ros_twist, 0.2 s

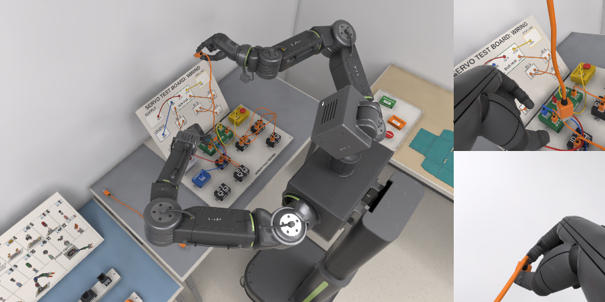R 553 4 1422, 74 43 -52, 58 0 82, 2, tips 13 29 105, 13 49 106, 5 38 53, -9 35 48, -18 35 43. L 519 61 1080, -15 -37 -92, -89 46 -4, 19, tips 13 -17 105, 13 -61 106, 5 -37 62, -9 -34 55, -18 -33 50. Base. Camera -25 522 2067, 38 -40 -84, -75 -67 -2

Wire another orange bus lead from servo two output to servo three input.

right_twist: {linear: {x: 0.000, y: 0.000, z: 0.000}, angular: {x: 0.00, y: 0.00, z: 0.00}}
right_gripper: {position: 0.000}
right_thumb: {thumb_x: 0.000, thumb_y: 0.000, thumb_z: 0.000}
right_index: {index_x: 0.000, index_y: 0.000, index_z: 0.000}
right_middle: {middle_x: 0.000, middle_y: 0.000, middle_z: 0.000}
right_ring: {ring_x: 0.000, ring_y: 0.000, ring_z: 0.000}
right_little: {little_x: 0.000, little_y: 0.000, little_z: 0.000}
left_twist: {linear: {x: -0.031, y: -0.064, z: -0.003}, angular: {x: 0.02, y: -0.04, z: -0.16}}
left_gripper: {position: 0.019}
left_thumb: {thumb_x: 0.000, thumb_y: 0.000, thumb_z: 0.000}
left_index: {index_x: 0.000, index_y: 0.000, index_z: 0.000}
left_middle: {middle_x: 0.000, middle_y: 0.000, middle_z: 0.000}
left_ring: {ring_x: 0.006, ring_y: 0.000, ring_z: 0.000}
left_little: {little_x: 0.000, little_y: 0.000, little_z: 0.000}
cmd_vel: {linear: {x: 0.000, y: 0.000}, angular: {z: 0.00}}
